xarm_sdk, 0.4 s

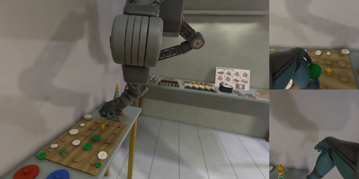R 259 -303 266, 31 52 -79, 95 -20 24, 96, tips 15 -12 123, 21 106 124, 4 106 125, -13 107 122. L 189 195 117, 19 -29 -94, -84 -55 0, 28, tips 15 -18 110, 15 -77 111, 6 -45 63, -10 -43 56. Base. Camera -83 799 479, 24 -92 -30, -96 -27 7
right.set_servo_cartesian([259.0, -303.4, 265.7, 163.3, -34.1, 87.6])
right.set_gripper_position(850)
right.move_thumb(14.9, -12.0, 123.1)
right.move_index(21.1, 105.7, 124.2)
right.move_middle(3.9, 106.3, 125.3)
right.move_ring(-12.5, 106.7, 121.6)
left.set_servo_cartesian([189.0, 194.6, 117.1, 179.9, -20.4, -56.6])
left.set_gripper_position(251)
left.move_thumb(15.4, -17.5, 110.1)
left.move_index(15.5, -76.9, 111.3)
left.move_middle(6.4, -44.8, 62.7)
left.move_ring(-10.4, -42.6, 56.2)
base.move(0.0, 0.0, 0.0)

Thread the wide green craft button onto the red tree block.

right.set_servo_cartesian([258.7, -303.6, 265.8, 163.4, -34.1, 87.6])
left.set_servo_cartesian([208.2, 99.0, 165.9, 180.2, -21.2, -41.5])
left.set_gripper_position(115)
left.move_thumb(16.3, -26.2, 108.7)
left.move_index(16.7, -68.6, 109.4)
left.move_middle(6.4, -44.8, 62.6)
left.move_ring(-10.8, -42.9, 55.8)
base.move(0.0, -0.1, 0.0)
